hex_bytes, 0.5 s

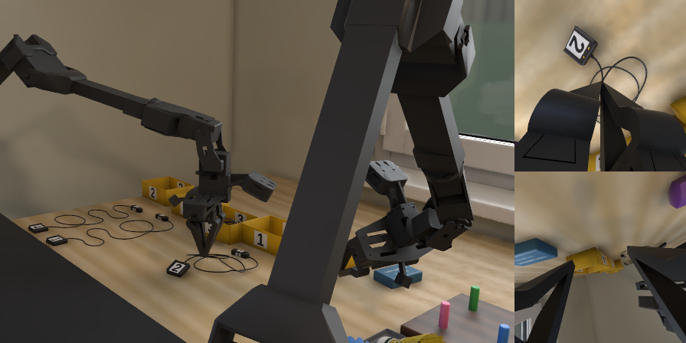R 164 334 816, -43 65 63, -83 -3 -55, 66. L -77 356 919, -1 100 -1, 20 1 98, 0. Camera 1190, 1 23 97, 100 -3 0

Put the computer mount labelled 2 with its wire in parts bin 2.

8008008008008008000007E180784F8007E8812FFF
